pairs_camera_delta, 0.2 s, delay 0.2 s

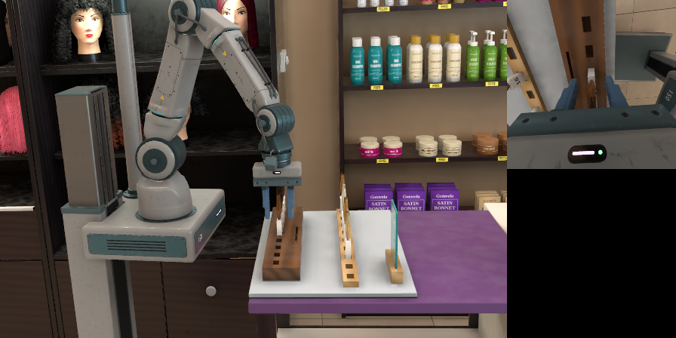R 61 104 1589, 5 96 26, -99 2 11, 44. Base. Camera 632, -5 -96 -27

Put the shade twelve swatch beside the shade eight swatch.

position x=+18 y=-78 z=+0 rotation rx=+0.0 ry=+0.0 rz=+0.1 | base forward=+0 left=+0 turn_left=+0.0
